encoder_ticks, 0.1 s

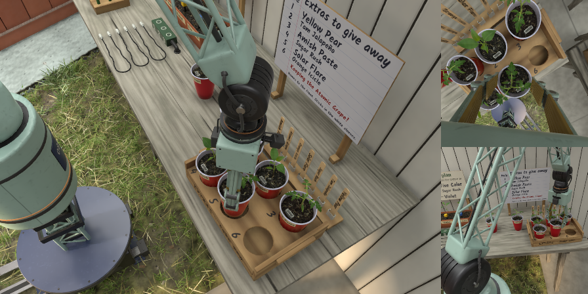R joints 43 36 116 0 29 0, 530 -459 943, -1 1 -100, -67 -74 0, 88. Torso joints 145. Base. Camera 291 -800 1672, 29 52 -80, 87 -48 1
2532,2456,3363,2047,2379,2045,88,145,0,0,2048

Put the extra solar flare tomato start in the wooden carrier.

2532,2480,3372,2044,2341,2048,83,145,0,0,2048
